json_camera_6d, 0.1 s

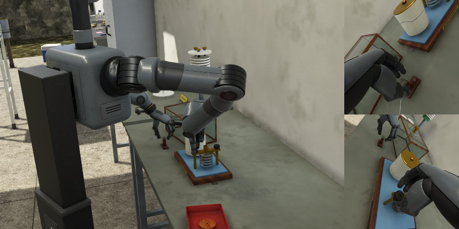R 93 140 1701, 6 94 34, 14 -35 93, 35, tips 17 21 123, 26 72 125, 6 72 125, -13 40 66. L -42 107 2012, 6 94 34, -98 0 18, 31, tips 17 -23 123, 26 -71 124, 6 -71 125, -15 -71 121. Base. Camera 837, -6 -94 -34
{"right": {"position": [0.093, 0.140, 1.701], "rotation": [-0.988, 0.006, 0.155, 0.143, -0.347, 0.927], "gripper": 0.035, "thumb": [0.017, 0.021, 0.123], "index": [0.026, 0.072, 0.125], "middle": [0.006, 0.072, 0.125], "ring": [-0.013, 0.040, 0.066]}, "left": {"position": [-0.042, 0.107, 2.012], "rotation": [-0.168, 0.341, -0.925, -0.984, -0.003, 0.177], "gripper": 0.031, "thumb": [0.017, -0.023, 0.123], "index": [0.026, -0.071, 0.124], "middle": [0.006, -0.071, 0.125], "ring": [-0.015, -0.071, 0.121]}, "base": [0.000, 0.000, 0.000]}

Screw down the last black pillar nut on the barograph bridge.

{"right": {"position": [0.093, 0.140, 1.701], "rotation": [-0.987, 0.005, 0.159, 0.148, -0.347, 0.926], "gripper": 0.033, "thumb": [0.017, 0.023, 0.123], "index": [0.025, 0.070, 0.125], "middle": [0.006, 0.069, 0.125], "ring": [-0.013, 0.040, 0.067]}, "left": {"position": [-0.042, 0.106, 2.012], "rotation": [-0.168, 0.341, -0.925, -0.984, -0.003, 0.177], "gripper": 0.032, "thumb": [0.016, -0.022, 0.124], "index": [0.026, -0.071, 0.124], "middle": [0.006, -0.071, 0.125], "ring": [-0.015, -0.071, 0.121]}, "base": [0.000, 0.000, 0.000]}
